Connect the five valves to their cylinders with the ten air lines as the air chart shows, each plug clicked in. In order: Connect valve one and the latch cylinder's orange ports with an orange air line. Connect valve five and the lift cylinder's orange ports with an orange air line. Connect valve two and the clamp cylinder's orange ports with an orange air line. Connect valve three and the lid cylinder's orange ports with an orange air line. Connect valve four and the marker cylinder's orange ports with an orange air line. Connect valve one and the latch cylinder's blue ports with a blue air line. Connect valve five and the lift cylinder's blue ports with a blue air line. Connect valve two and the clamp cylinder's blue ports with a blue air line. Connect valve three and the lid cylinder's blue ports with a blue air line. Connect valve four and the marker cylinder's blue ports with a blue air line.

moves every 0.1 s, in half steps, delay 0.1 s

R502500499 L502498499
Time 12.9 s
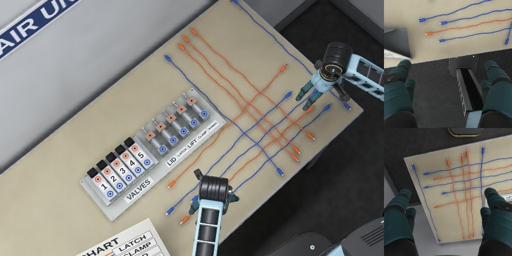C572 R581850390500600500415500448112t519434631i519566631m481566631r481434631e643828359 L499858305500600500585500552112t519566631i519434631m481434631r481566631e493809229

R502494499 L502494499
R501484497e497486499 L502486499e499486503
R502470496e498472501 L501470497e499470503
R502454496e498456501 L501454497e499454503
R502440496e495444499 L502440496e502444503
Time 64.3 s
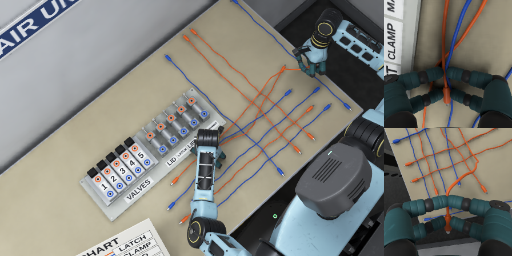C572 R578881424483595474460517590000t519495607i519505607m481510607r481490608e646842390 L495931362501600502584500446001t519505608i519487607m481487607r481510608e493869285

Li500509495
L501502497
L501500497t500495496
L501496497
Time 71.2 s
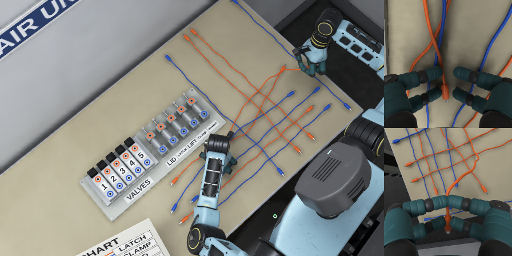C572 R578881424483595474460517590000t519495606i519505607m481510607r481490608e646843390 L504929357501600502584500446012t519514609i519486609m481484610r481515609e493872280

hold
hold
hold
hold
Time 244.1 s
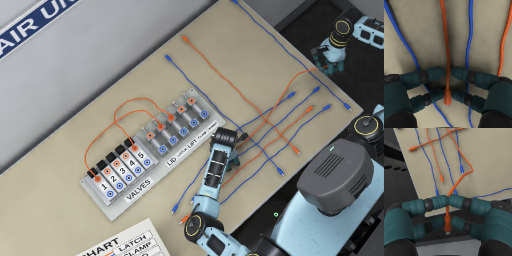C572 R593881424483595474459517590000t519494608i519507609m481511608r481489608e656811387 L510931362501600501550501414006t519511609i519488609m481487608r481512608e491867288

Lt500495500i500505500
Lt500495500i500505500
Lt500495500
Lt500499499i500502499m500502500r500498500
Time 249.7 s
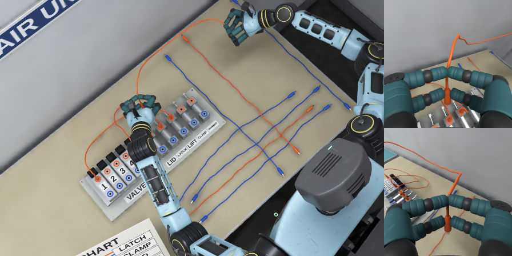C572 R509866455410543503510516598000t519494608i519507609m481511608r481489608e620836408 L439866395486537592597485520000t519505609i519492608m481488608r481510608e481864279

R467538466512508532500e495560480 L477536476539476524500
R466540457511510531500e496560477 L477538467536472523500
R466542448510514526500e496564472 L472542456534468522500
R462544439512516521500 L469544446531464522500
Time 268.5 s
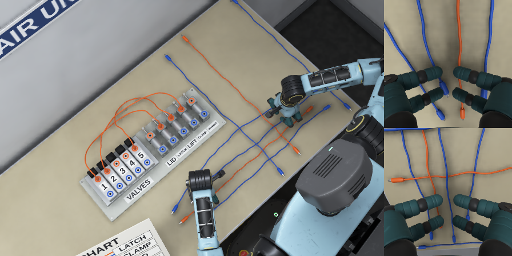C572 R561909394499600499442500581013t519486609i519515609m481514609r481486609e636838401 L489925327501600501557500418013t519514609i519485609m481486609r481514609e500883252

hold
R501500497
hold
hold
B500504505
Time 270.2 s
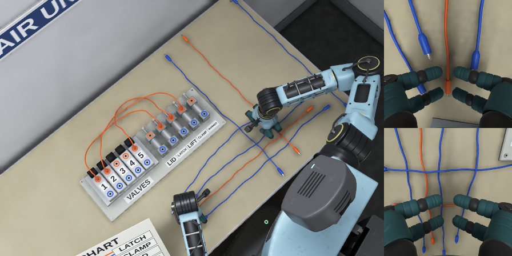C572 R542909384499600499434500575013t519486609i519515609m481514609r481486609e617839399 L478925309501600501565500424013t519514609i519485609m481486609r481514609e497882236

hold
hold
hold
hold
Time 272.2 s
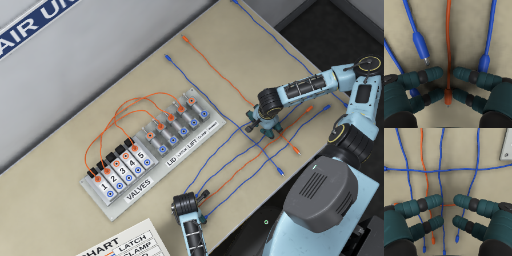C572 R543909384499600499434500575013t519486609i519515609m481514609r481486609e617839399 L478931310501600501566500425012t519514608i519486608m481487608r481514608e498883236

Li500499502m500497503r500501503
Lt500496501i500504501m500503502r500497502
hold
Lt500495500i500505500m500504501r500496501
Lt500495500i500505500m500499500r500501500
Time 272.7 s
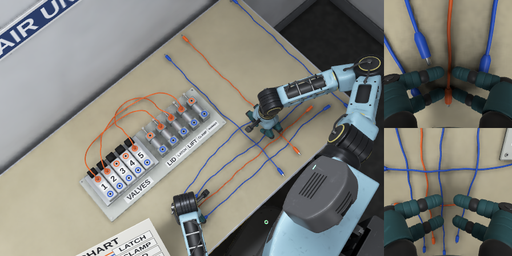C572 R543909384499600499434500575013t519486609i519515609m481514609r481486609e617839399 L477931310501600501566500425007t519512609i519488609m481488609r481513608e498883236

Lt500495500i500505500
Lt500495501i500505501r500501501
Lt500496500m500499501
Lt500500501i500501500
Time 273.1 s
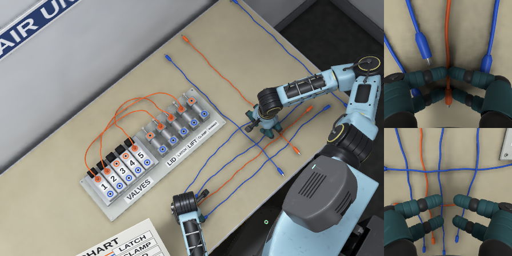C572 R543909384499600499434500575013t519486609i519515609m481514609r481486609e617839399 L477931310501600501566500425000t519507609i519492609m481488608r481513608e498883236

Lt500498499i500504498m500504499r500497499
Lt500496497i500507496m500507497r500494497
Lt500495496i500508494m500508495r500492495
Lm500507496r500493496
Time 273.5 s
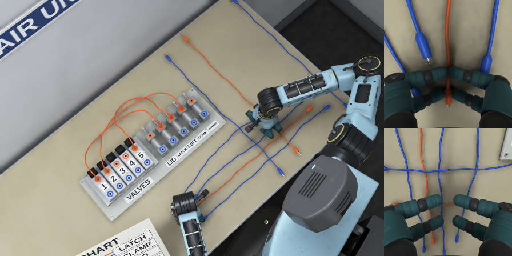C572 R543909384499600499434500575013t519486609i519515609m481514609r481486609e617839399 L477931310501600501566500425000t519507609i519493609m481488608r481513608e498883236

L502504496
L502502496
L502498496
L501492495
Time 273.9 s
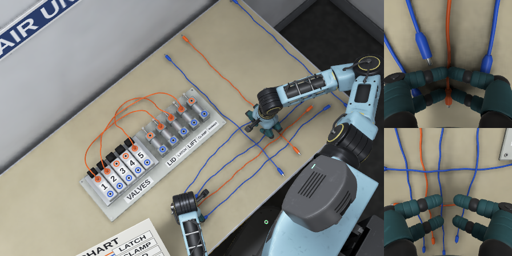C572 R543909384499600499434500575013t519486609i519515609m481514609r481486609e617838399 L477931310501600501566500425000t519506608i519493608m481490607r481512607e498883236

L501484495
L501478497
L501474497
L499474498
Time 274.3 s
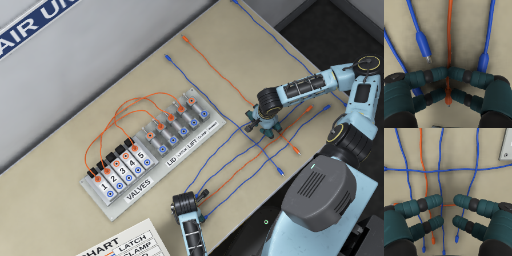C572 R543909384499600499434500575013t519486609i519515609m481514609r481486609e617838399 L477930310501600501566500425000t519506608i519493608m481489608r481512607e498883236

L499476498
hold
L502492499
hold
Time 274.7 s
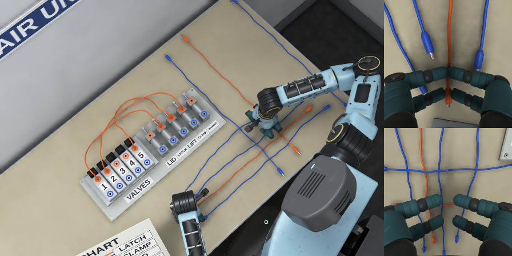C572 R543909384499600499434500575013t519486609i519515609m481514609r481486609e617838399 L477925310501600501566500425000t519506608i519493608m481489608r481511607e497882237

L501498497
hold
hold
L501488497503500501500
L501474497506500499500
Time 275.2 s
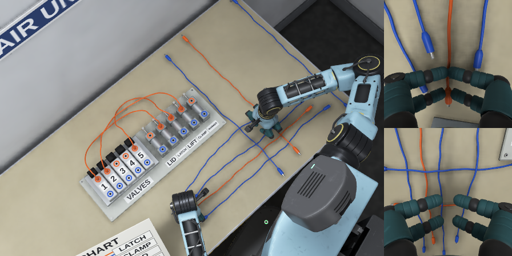C572 R543909384499600499434500575013t519486609i519515609m481514609r481486609e617838399 L477925310501600501566500425000t519506608i519493608m481489608r481511607e497882237

L501448497514500501500
L498424497525502499500
L496402498538506499500
L493388495547510498500
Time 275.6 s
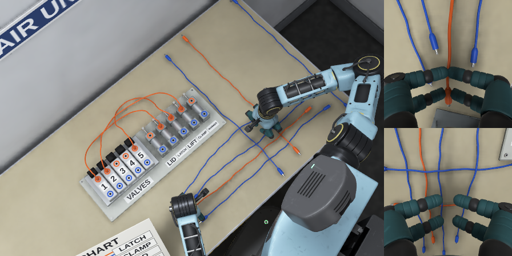C572 R543909384499600499434500575013t519486609i519515609m481514609r481486609e617838399 L477916310501599511565507425000t519506608i519493608m481489608r481511607e497882234

L489376497551516496500
L486368499552522493500
L482358497544522493500e451470471
L478352494536520495500e415444464
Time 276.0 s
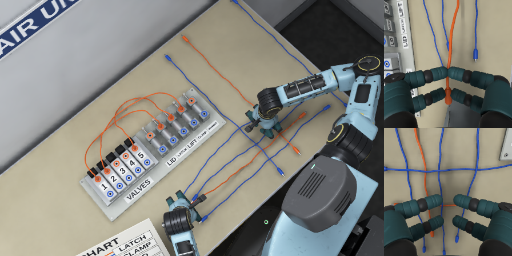C572 R543909384499600499434500575013t519486609i519515609m481514609r481486609e617838399 L476899311505594534560525424000t519506608i519493608m481489608r481511607e496881228

L476350482526508497500e392416453
L471352466517496497500e395400445
L461362444511480498500e422408441
L449374428509468499500e449408428
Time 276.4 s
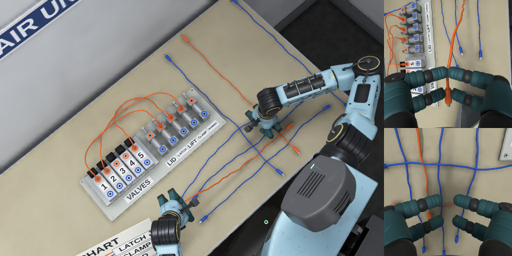C572 R542909384499600499434500575013t519486609i519515609m481514609r481486609e617838399 L471872308508586550557537427000t519506608i519493608m481489608r481511607e482870221

L440386415509458499500e477424423
L432396405510454501500e495426415
L429402400511454503500e510438421
L427408401510456506500
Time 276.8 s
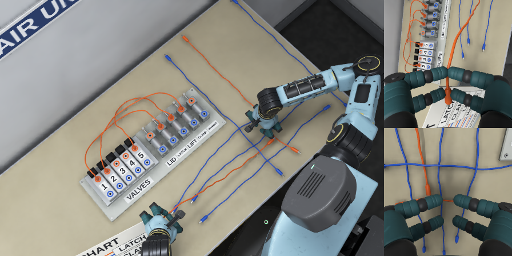C572 R543909384499600499434500575013t519486609i519515609m481514609r481486609e617838399 L460853295496584555572541443000t519506608i519493608m481489608r481511607e476857209

L432420410509460504500e516470456
L440434424507466505500e515472462
L453454442505476501500e511476471
L467468459505486501500e508484482
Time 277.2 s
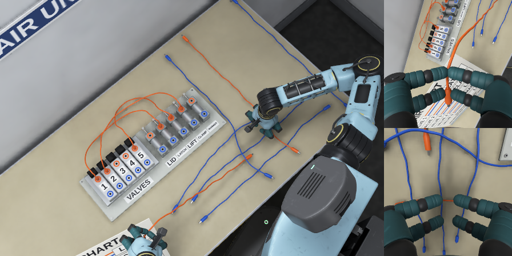C572 R542909384499600499434500575013t519486609i519515609m481514609r481486609e617838399 L449841281482580557581545462000t519506608i519493608m481489608r481511607e479851200

L482482476503492501500e504494491
hold
hold
hold
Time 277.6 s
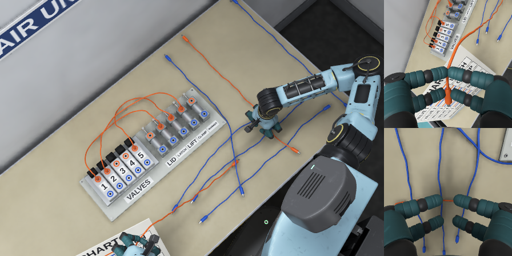C572 R542909384499600499434500575013t519486609i519515609m481514609r481486609e617838399 L445838277479579557583546467000t519506608i519493608m481489608r481511607e480849197

hold
hold
hold
hold
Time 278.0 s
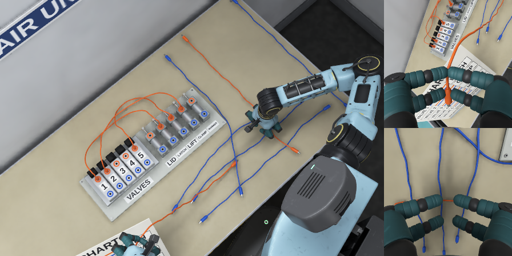C572 R542909384499600499434500575013t519486609i519515609m481514609r481486609e617838399 L445838277479579557583546467000t519506608i519493608m481489608r481511607e480849197

L504498500
hold
hold
hold
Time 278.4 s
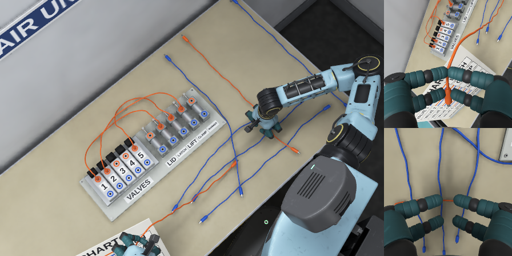C572 R542909384499600499434500575013t519486609i519515609m481514609r481486609e617838399 L446838277479579557583546467000t519506608i519493608m481489608r481511607e479849197

hold
hold
hold
hold
hold
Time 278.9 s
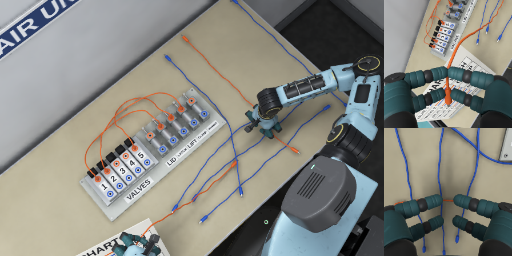C572 R542909384499600499434500575013t519486609i519515609m481514609r481486609e617838399 L446838277479579557583546467000t519506608i519493608m481489608r481511607e479849197

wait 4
L501494495
L504490491
L505484485
L508480482e501486490
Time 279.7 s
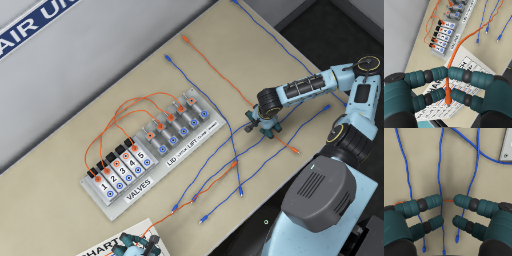C572 R542909384499600499434500575013t519486609i519515609m481514609r481486609e617838399 L446837276479579557583546467000t519506608i519493608m481489608r481511607e479849197

L510478481e503480485
L508478482e503478482
L507482484e504484486
L505486488e500490493
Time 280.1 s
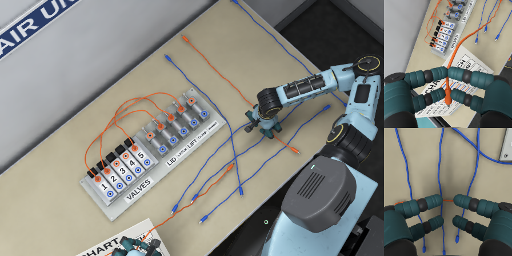C572 R543909384499600499434500575013t519486609i519515609m481514609r481486609e617838399 L447833273479579557583546467000t519506608i519493608m481489608r481511607e480846195

hold
hold
hold
L503498498
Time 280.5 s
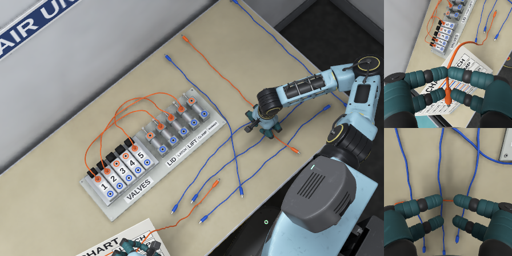C572 R542909384499600499434500575013t519486609i519515609m481514609r481486609e617839399 L447832272479579557583546467000t519506608i519493608m481489608r481511607e480845195

hold
hold
hold
R494500490 L503504501
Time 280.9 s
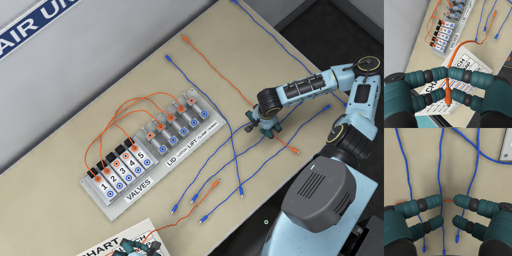C572 R542909384499600499434500575013t519486609i519515609m481514609r481486609e617838399 L447832272479579557583546467000t519506608i519493608m481489608r481511607e480845195

R482502476500498500500 L504510502
R458504450500496500500 L507520505499502498500
R436508424500492500500 L509528508
R413514400500492500500 L512538514496504498500
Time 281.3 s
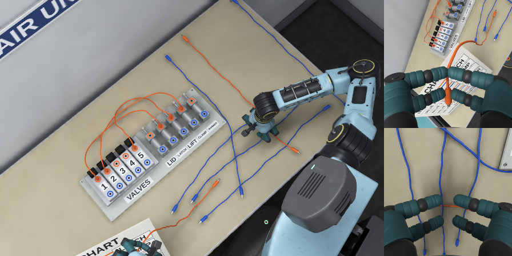C572 R538910379499600499433500574013t519486609i519515609m481514609r481486609e614843398 L448834273479580557583545467000t519506608i519493608m481489608r481511607e480846195

R398520383500490500500 L513546515
R391526374501490502500 L516550516496504498500
R389532370501488502500 L516552516496502498500
R390538369501488502500 L516550516496502498500
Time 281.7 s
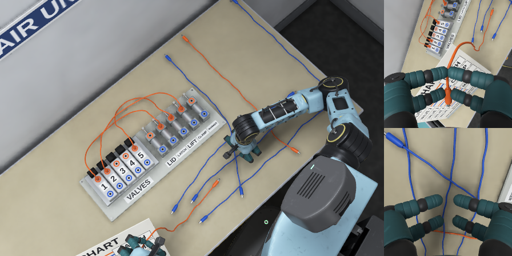C572 R522913361500600498429501570013t519486609i519515609m481514609r481486609e595861393 L450842276481581556583544464000t519506608i519493608m481489608r481511607e482850195

R393542370501488502500e367550422 L516550516496502498500
R402544381501490502500 L516546516496504498500
R413542398499490503500 L515540514
R435534422499492503500 L513530511497502499500
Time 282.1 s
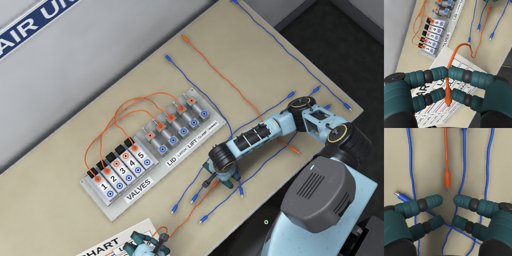C572 R504921341500600499425501566013t519486609i519515609m481514609r481486609e573871380 L452850278483582554583542462000t519506608i519493608m481489608r481511607e485853195

R456524447 L511518507
R477514472 L507508505
hold
hold
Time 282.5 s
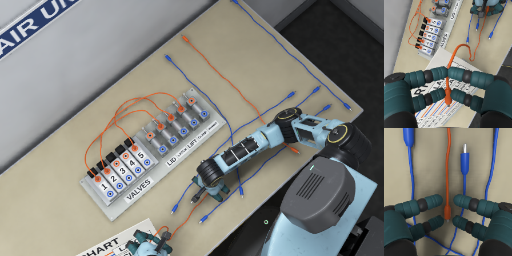C572 R496924332500600499423501564013t519486609i519515609m481514609r481486609e563873371 L453853279484583553583541461000t519506608i519493608m481489608r481511607e486854195

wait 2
R503500501
hold
R504500502
R505500504 L505498501
hold
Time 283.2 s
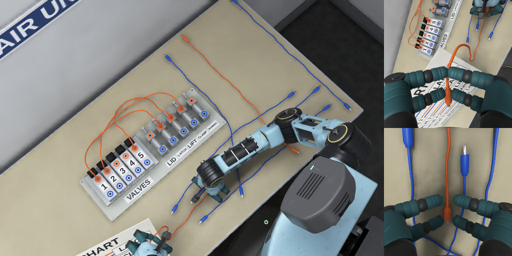C572 R496925332499600499423500564013t519486609i519515609m481514609r481486609e563873371 L453853279484583553583541461000t519506608i519493608m481489608r481511607e486855195

hold
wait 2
R503506498501500502500 L503500501
R505514497
R505522497
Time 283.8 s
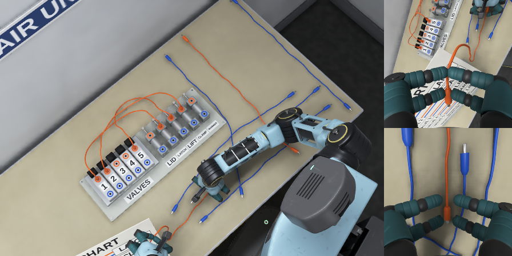C572 R496925332499600499423500564013t519486609i519515609m481514609r481486609e563873371 L453853280484583553583541461000t519506608i519493608m481489608r481511607e486855195

R503524498
R504524500
R503522501
R503518501
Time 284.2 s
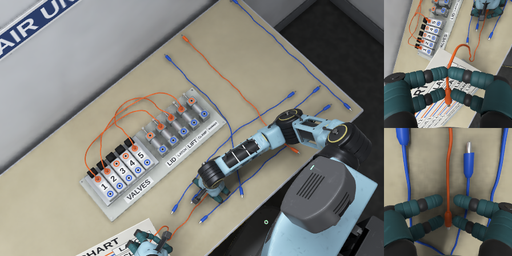C572 R497928332499600499423500564013t519486609i519515609m481514609r481486609e564874371 L453854280484583553583541461000t519506608i519493608m481489608r481511607e486855195

R504514500
R505510497r500499500
R507510496m500501500
R507508496
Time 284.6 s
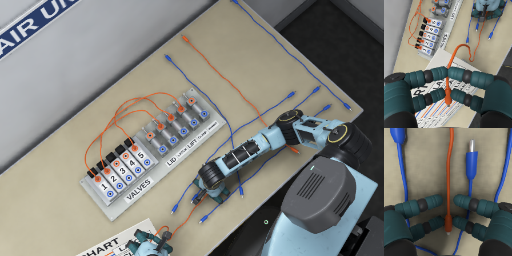C572 R497931332499600499423499564013t519486609i519515609m481514609r481487608e564874370 L453854280484583553583541461000t519506608i519493608m481489608r481511607e486855195

Rm500501501 L503498501
Rt500498501r500498502
Ri500500501m500500502r500497502
hold
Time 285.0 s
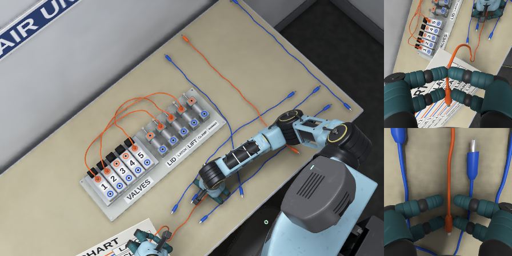C572 R497931331499600499423499564012t519487608i519515608m481515608r481487608e564874370 L453854280484583553583541461000t519506608i519493608m481489608r481511607e486855195

hold
Rt500498502r500497503
Rm500500503r500497503
Rt500502501i500497501m500498502r500501502
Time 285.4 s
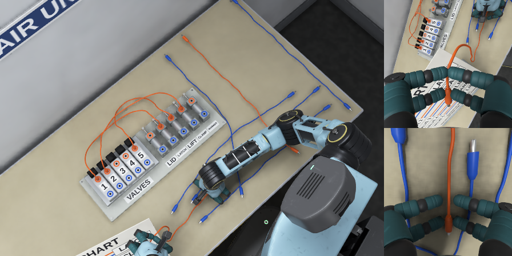C572 R497931331499600499423499564012t519486608i519515608m481515608r481486608e564874370 L453854280484583553583541461000t519506608i519493608m481489608r481511607e486855195

Rt500504501i500495501m500496502r500504502
Rt500505500m500496501r500504501
Rt500505500i500495500m500501500r500499500
Rt500505500i500495500m500501500r500498500
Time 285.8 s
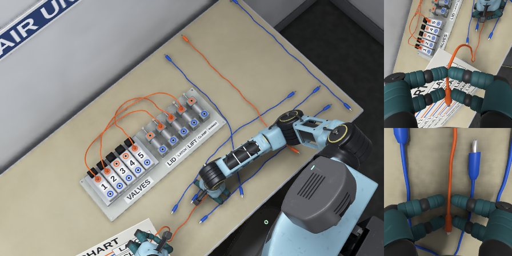C572 R497931331499600500423499563005t519489609i519511609m481513609r481489609e564874370 L453853280484583553583541461000t519506608i519493608m481489608r481511607e486855195

Rt500505500i500495500
Rt500504500i500495500r500499501
Rt500505500
Rt500501499i500497499m500498500r500502500
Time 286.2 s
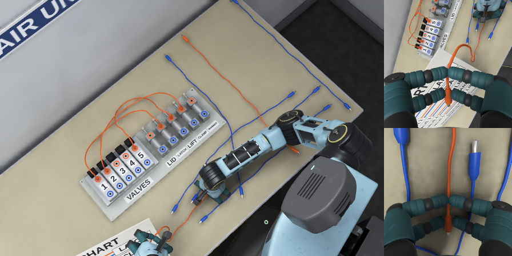C572 R497931331498600499423499564000t519494609i519508609m481513608r481487608e564874370 L453853280484583553583541461000t519506608i519493608m481489608r481511607e486854195

Rt500503497i500494496m500494497r500505497
Rt500505495i500491493m500491495r500508495
Rt500505496i500491494
R504504500i500492495
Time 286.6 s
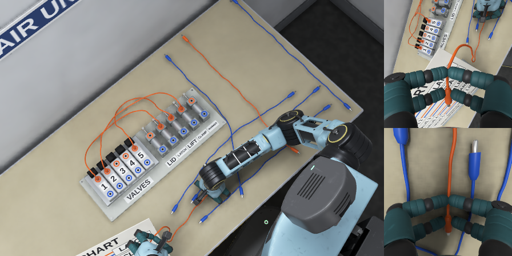C572 R497931331498600499423499564000t519494608i519508608m481512607r481489607e564874370 L453854280484583553583541461000t519506608i519493608m481489608r481511607e486855195

R504500500
R504496500
R504490500
R503484501
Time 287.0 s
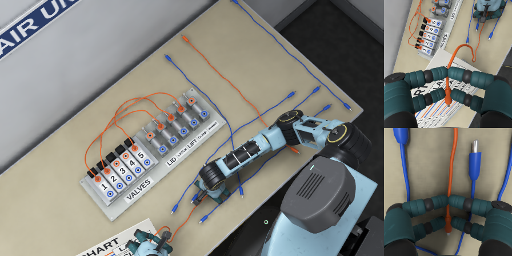C572 R497931331499600499423500564000t519494608i519507608m481511607r481489607e564874370 L453854280484583553583541461000t519506608i519493608m481489608r481511607e486855195

R503478501m500494496
R503476501
R503474501
R503476501
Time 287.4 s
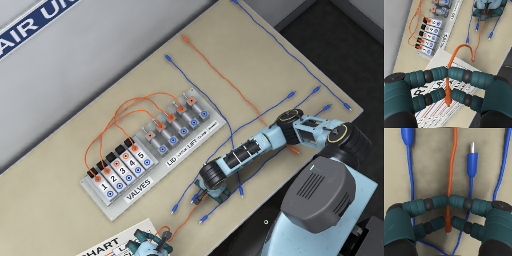C572 R498928331499600499423500564000t519494608i519507608m481511608r481489607e564874371 L453853280484583553583541461000t519506608i519493608m481489608r481511607e486855195

R503482501
hold
hold
hold
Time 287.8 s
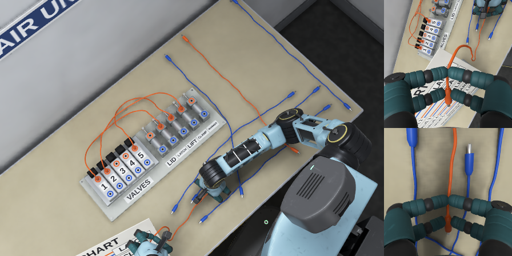C572 R498925331499600499423499564000t519494608i519507608m481511608r481489607e564873371 L453853280484583553583541461000t519506608i519493608m481489608r481511607e486855195

hold
R506488506498502501500 L500498504
R509472511496504500500 L499496510500498500500
R519442521491506501500e514486529 L497492518503498498500
R527416531486504499500 L494486526510498497500
